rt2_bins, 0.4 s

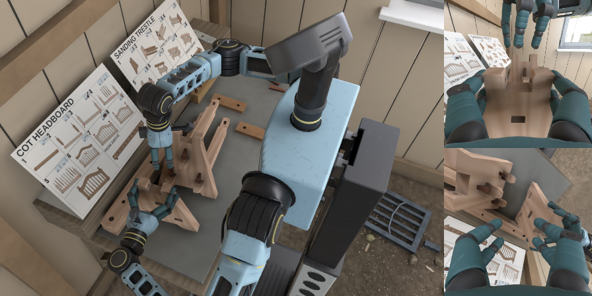R 411 71 320, 2 6 -100, -55 83 4, 49, tips 18 -32 131, 19 33 131, -19 33 131, -19 -33 131. L 402 148 252, 17 -99 4, -99 -17 0, 93, tips 19 55 132, 19 -54 132, -19 -60 133, -19 61 132. Base. Camera -14 578 1201, 26 -55 -80, -91 -42 0

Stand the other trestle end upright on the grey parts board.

0 125 167 126 120 131 76 143 128 128 128 128 128 128 128 128 128 128 128 128 128 128 128 128 128 128 76 128 128 128 128 128 128 128 128 128 128 128 128 128 128 128
